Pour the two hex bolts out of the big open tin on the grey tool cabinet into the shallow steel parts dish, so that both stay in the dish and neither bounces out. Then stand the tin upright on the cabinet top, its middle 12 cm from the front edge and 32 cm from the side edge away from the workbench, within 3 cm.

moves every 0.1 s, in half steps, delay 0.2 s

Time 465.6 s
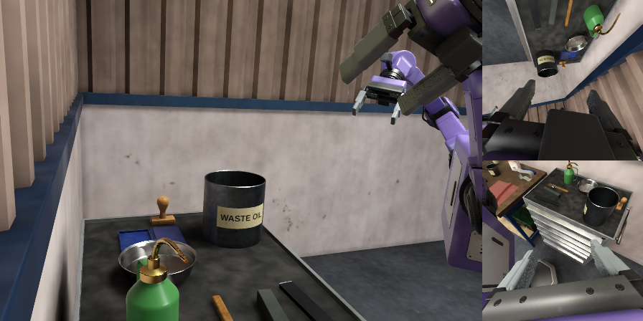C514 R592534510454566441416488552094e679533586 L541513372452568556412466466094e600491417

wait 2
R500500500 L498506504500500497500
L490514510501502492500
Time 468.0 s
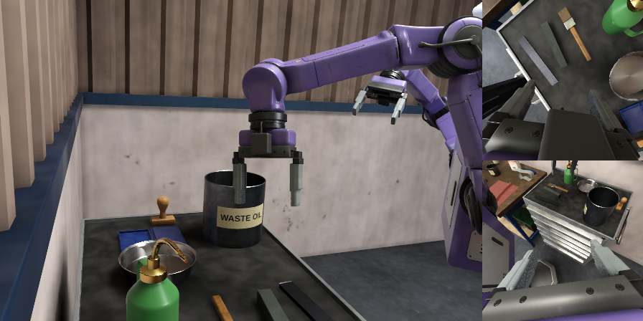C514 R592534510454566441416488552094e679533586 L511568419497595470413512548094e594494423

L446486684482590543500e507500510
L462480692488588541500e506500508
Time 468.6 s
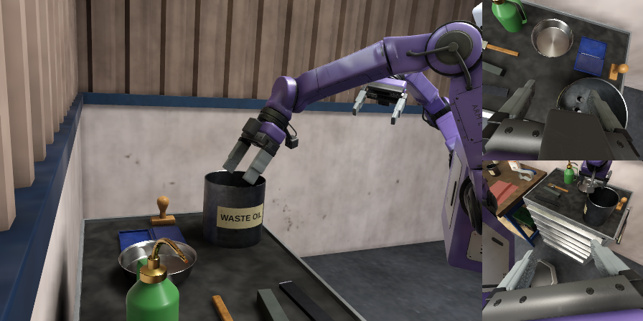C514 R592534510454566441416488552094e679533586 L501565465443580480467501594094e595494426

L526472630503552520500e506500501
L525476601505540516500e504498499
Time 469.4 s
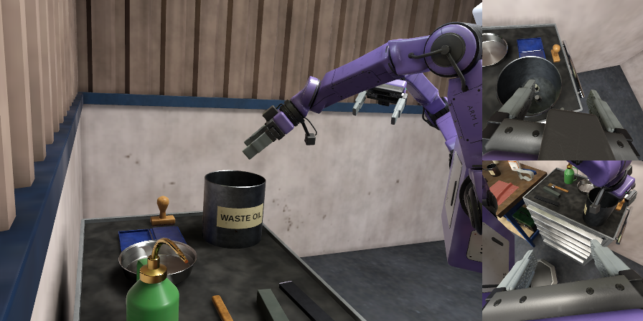C514 R592534510454566441416488552094e679533586 L507558493428569507506496600094e596494427

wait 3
L494508499500500500495
L488518501500500500479
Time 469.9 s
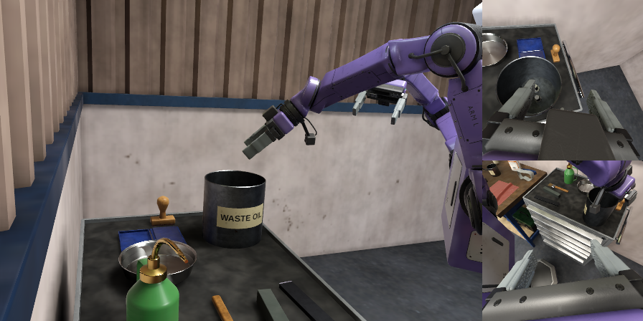C514 R592534510454566441416488552094e679534586 L507558493428569507506495600094e596494427

L477536502
L467550502500500500480
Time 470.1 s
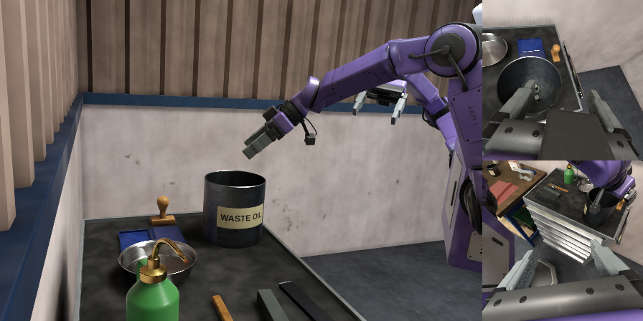C514 R592534510454566441416488552094e679534586 L507559493428569507506495600075e595494427

L460564502
L457570502500500500490
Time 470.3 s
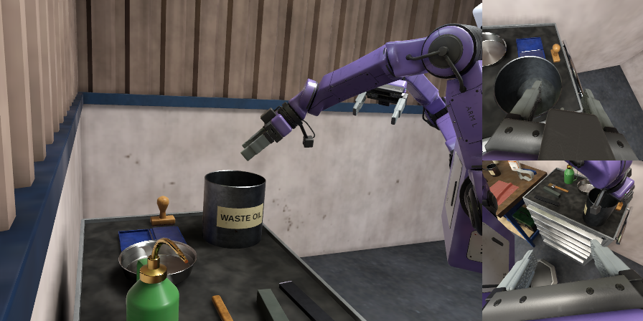C514 R592534510454566441416488552094e679534586 L505561493428569507506496600073e595495428

L462572503
L468568501e470526530
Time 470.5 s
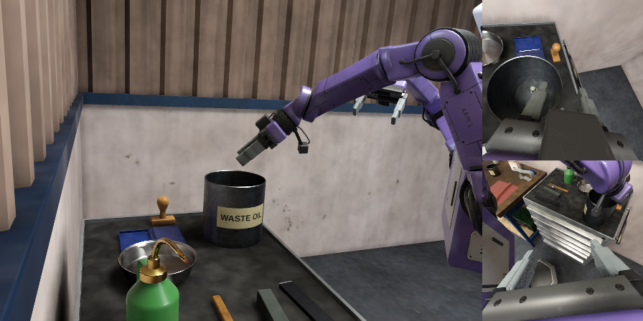C514 R592534510454566441416488553094e679534586 L502566494428569507506495600053e592497431

L478558501
L486548501
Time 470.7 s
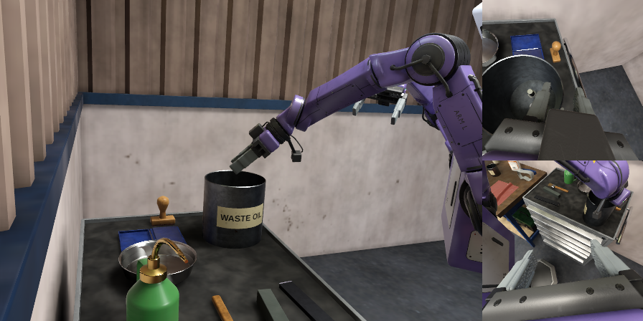C514 R592534510454566441416488553094e679534586 L499572494429570507506496600043e590499434

L493536500
L497524500
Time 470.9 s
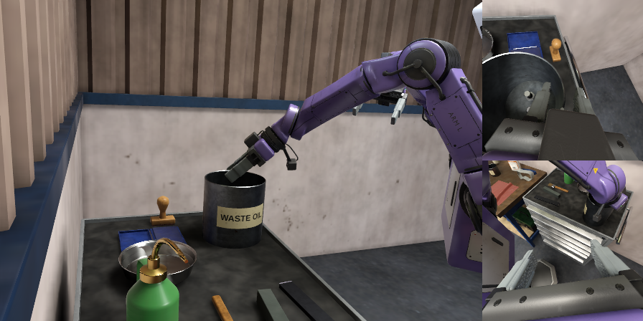C514 R592534510454566441416488553094e679533586 L496578494428570507506496600043e587502437

hold
hold
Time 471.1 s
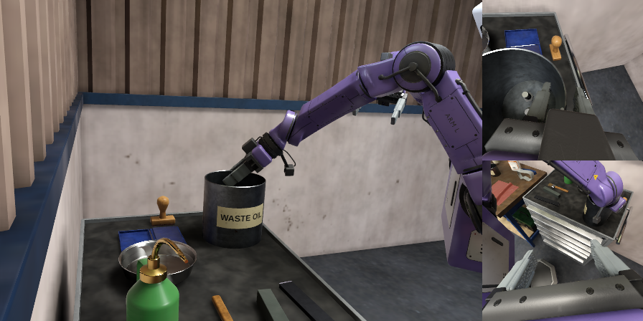C514 R592534510454566441416488553094e679533586 L495581494428569507506496600043e587503439

L500502500
hold
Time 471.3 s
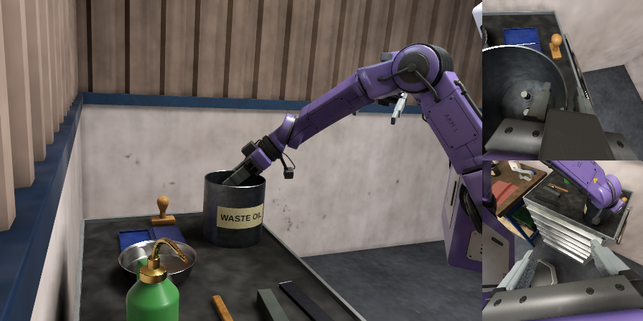C514 R592534510454566441416488552094e679533586 L495582494428569507506496600043e587503439

hold
hold
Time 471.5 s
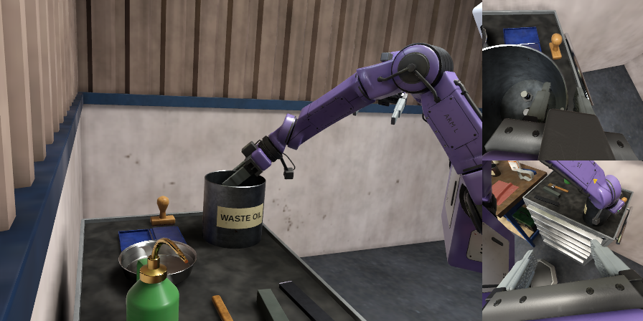C514 R592534510454566441416488552094e679533586 L495582494428569507506496600043e587503439

L500498500500500500460
L500498500500500500460
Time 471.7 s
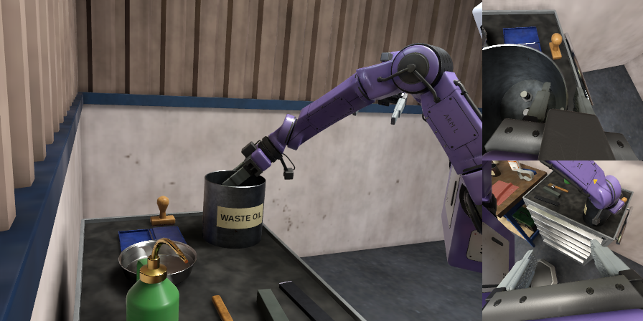C514 R592534510454566441416488552094e679533586 L495583494428569507506496600043e587503439

L500498500500500500462
L500500500
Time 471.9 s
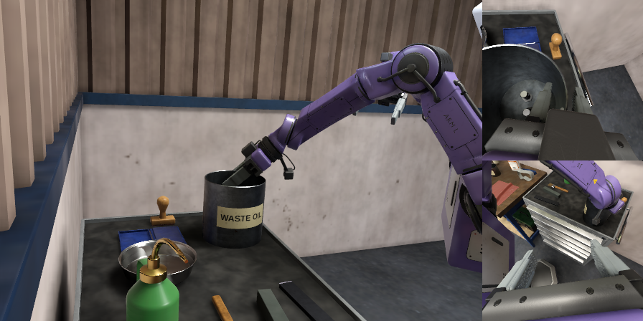C514 R592534510454566441416488552094e679533586 L495582494428569507506496600014e587503439

hold
hold
